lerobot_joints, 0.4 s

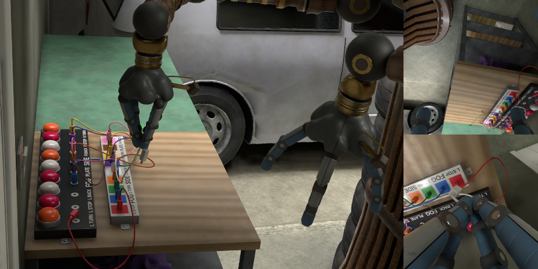R joints 19 90 -91 90 89 -89 48, 699 32 261, 2 -1 -100, 92 39 1, 0, tips 0 -8 183, 11 1 184, 0 10 184, -10 1 181. L joints 98 97 -84 143 -75 77 102, 395 368 323, 5 -20 -98, 53 83 -15, 195, tips 0 110 179, 110 0 179, 0 -110 179, -110 0 179. Torso joints 456. Base. Camera 892 1336 885, -23 -88 -42, -97 21 10
{"right_j1.pos": 18.8, "right_j2.pos": 90.5, "right_j3.pos": -91.4, "right_j4.pos": 90.1, "right_j5.pos": 89.2, "right_j6.pos": -88.6, "right_j7.pos": 48.3, "right_grip.pos": 0, "right_thumb_x.pos": 0.0, "right_thumb_y.pos": -8.4, "right_thumb_z.pos": 183.0, "right_index_x.pos": 10.7, "right_index_y.pos": 0.9, "right_index_z.pos": 183.6, "right_middle_x.pos": -0.2, "right_middle_y.pos": 10.1, "right_middle_z.pos": 183.8, "right_ring_x.pos": -10.3, "right_ring_y.pos": 0.7, "right_ring_z.pos": 180.7, "left_j1.pos": 98.5, "left_j2.pos": 97.0, "left_j3.pos": -84.4, "left_j4.pos": 143.4, "left_j5.pos": -75.1, "left_j6.pos": 77.5, "left_j7.pos": 102.4, "left_grip.pos": 100, "left_thumb_x.pos": 0.0, "left_thumb_y.pos": 109.8, "left_thumb_z.pos": 178.8, "left_index_x.pos": 109.8, "left_index_y.pos": 0.0, "left_index_z.pos": 178.8, "left_middle_x.pos": 0.0, "left_middle_y.pos": -109.8, "left_middle_z.pos": 178.8, "left_ring_x.pos": -109.8, "left_ring_y.pos": 0.0, "left_ring_z.pos": 178.8, "t1.pos": 455.6, "forward.pos": 0.0, "left.pos": 0.0, "turn_left.pos": 0.0}

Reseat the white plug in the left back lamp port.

{"right_j1.pos": 19.4, "right_j2.pos": 90.0, "right_j3.pos": -91.4, "right_j4.pos": 95.3, "right_j5.pos": 89.4, "right_j6.pos": -88.9, "right_j7.pos": 69.8, "right_grip.pos": 0, "right_thumb_x.pos": 0.0, "right_thumb_y.pos": 7.7, "right_thumb_z.pos": 175.1, "right_index_x.pos": -10.4, "right_index_y.pos": 0.2, "right_index_z.pos": 172.4, "right_middle_x.pos": -0.3, "right_middle_y.pos": -11.4, "right_middle_z.pos": 172.9, "right_ring_x.pos": 7.5, "right_ring_y.pos": 0.2, "right_ring_z.pos": 170.6, "left_j1.pos": 98.5, "left_j2.pos": 97.1, "left_j3.pos": -84.1, "left_j4.pos": 143.4, "left_j5.pos": -74.8, "left_j6.pos": 77.6, "left_j7.pos": 102.4, "left_grip.pos": 100, "left_thumb_x.pos": 0.0, "left_thumb_y.pos": 109.8, "left_thumb_z.pos": 178.8, "left_index_x.pos": 109.9, "left_index_y.pos": 0.0, "left_index_z.pos": 178.8, "left_middle_x.pos": 0.0, "left_middle_y.pos": -109.9, "left_middle_z.pos": 178.8, "left_ring_x.pos": -109.8, "left_ring_y.pos": 0.0, "left_ring_z.pos": 178.8, "t1.pos": 452.8, "forward.pos": 0.0, "left.pos": 0.0, "turn_left.pos": 0.0}
